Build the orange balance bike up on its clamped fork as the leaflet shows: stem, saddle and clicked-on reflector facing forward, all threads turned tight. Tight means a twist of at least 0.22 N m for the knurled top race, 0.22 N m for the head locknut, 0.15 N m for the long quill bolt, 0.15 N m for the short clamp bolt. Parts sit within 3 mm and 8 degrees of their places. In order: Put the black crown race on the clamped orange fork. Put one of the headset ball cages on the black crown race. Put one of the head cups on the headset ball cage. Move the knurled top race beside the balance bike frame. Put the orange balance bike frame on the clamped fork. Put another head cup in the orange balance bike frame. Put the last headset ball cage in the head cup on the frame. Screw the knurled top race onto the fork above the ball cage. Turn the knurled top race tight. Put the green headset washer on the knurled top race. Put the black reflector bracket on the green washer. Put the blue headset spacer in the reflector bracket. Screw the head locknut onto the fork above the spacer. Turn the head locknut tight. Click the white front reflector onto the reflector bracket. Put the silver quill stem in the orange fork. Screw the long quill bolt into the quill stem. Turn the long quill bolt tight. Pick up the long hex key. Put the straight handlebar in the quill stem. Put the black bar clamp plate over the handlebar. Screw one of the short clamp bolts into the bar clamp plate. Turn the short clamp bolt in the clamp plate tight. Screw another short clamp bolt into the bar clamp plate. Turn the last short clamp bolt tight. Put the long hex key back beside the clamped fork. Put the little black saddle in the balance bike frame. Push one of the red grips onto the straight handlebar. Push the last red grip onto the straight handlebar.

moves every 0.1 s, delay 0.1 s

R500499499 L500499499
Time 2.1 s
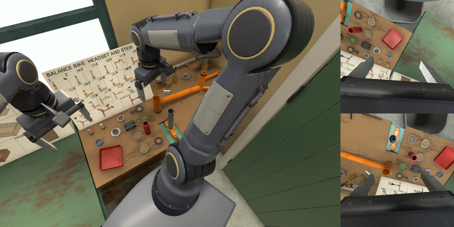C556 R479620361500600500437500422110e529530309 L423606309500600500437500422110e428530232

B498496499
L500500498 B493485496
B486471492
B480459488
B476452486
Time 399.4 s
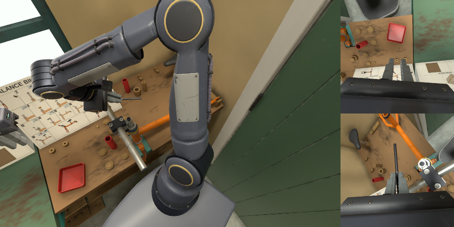C556 R450612345536583542506543410006e501535327 L387609301500600500408500461015e412535228

R520512493495537503500
R518512493495538504500
R517512493495537504500
R517512494495536504500
R518513494495538504500
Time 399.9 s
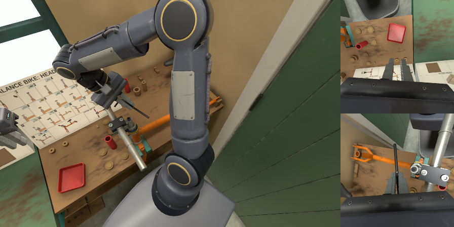C556 R461620342549587499439533428006e503536329 L387608301500600500408500461015e412535228

R517513494496537504500
R518515494497537505500 L500499499
R519517495498537505500
R520519497500537505500
R521520498501537505500
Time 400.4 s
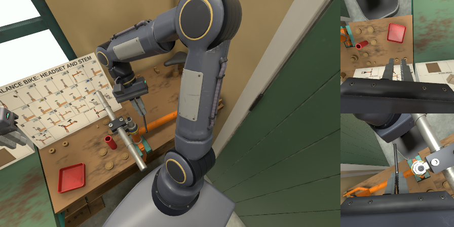C556 R470627339530589466405523478006e514534327 L387608301500600500408500461015e412535228

R522521498502537506500
R523523499503537506500
R524524500503537505500
R526525501503537505500
R525524502504536505500
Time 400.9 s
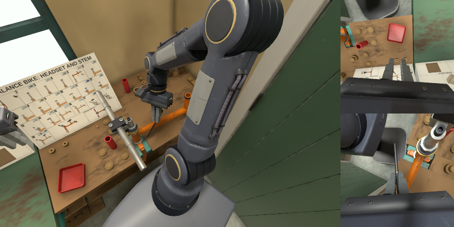C556 R483641339489592461416512552006e524532318 L387608301500600500408500461015e412535228

R525524502504537505500
R526525502504537505500
R524529503504532504500
R519535502503525503500
R512541501501516502500
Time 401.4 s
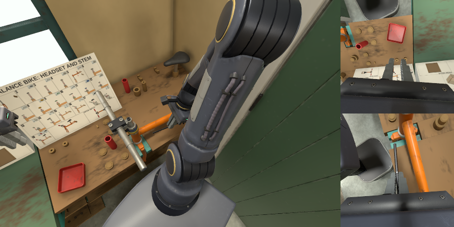C556 R496655340461591484465501594006e526532316 L386608301500600500408500461015e411535228

R506544500501506500500e501528556
R501537500
R500527499
R500513499
R500503499500500500500
